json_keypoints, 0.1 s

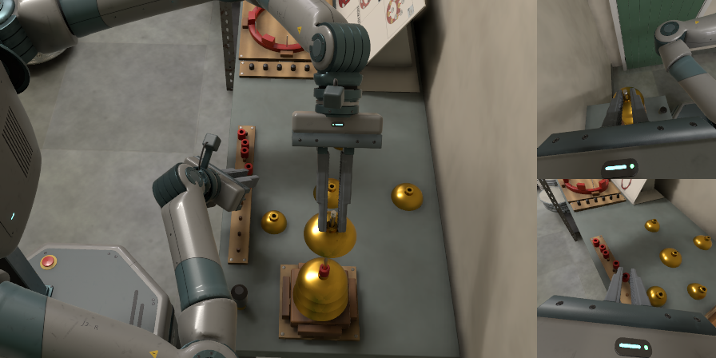R 512 139 56, 40 58 -71, 82 -58 0, 17. L 661 -111 311, 0 -70 -71, -100 0 0, 17. Base. Camera 581 -589 1134, -2 56 -83, 100 3 0
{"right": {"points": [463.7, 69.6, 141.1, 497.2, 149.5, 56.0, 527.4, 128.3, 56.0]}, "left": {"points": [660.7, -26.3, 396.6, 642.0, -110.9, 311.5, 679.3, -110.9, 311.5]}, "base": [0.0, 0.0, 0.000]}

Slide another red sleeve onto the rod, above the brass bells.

{"right": {"points": [463.8, 68.3, 151.6, 499.7, 146.4, 66.5, 525.0, 128.6, 66.4]}, "left": {"points": [660.5, -26.0, 335.7, 644.7, -110.7, 250.7, 676.0, -110.7, 250.6]}}
